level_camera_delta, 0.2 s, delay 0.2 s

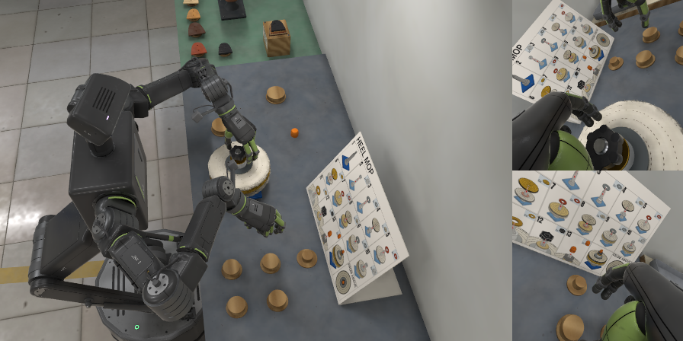R -6 1208 699, 3 100 2, 99 -2 -13, 62, tips 15 8 124, 24 85 125, 6 85 125, -10 41 66, -21 39 59. L -78 1200 963, -3 100 -5, -79 1 62, 71, tips 15 -4 124, 23 -90 126, 6 -89 126, -10 -40 66, -21 -39 59. Base. Camera 2182, -2 80 60, 100 2 0

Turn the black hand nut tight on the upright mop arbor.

R500501500500500500501t500500500i500500500m500500500r500500500l500500500 L508501492506500497501t500500500i500500500m500500500r500500500l500500500 B500500500
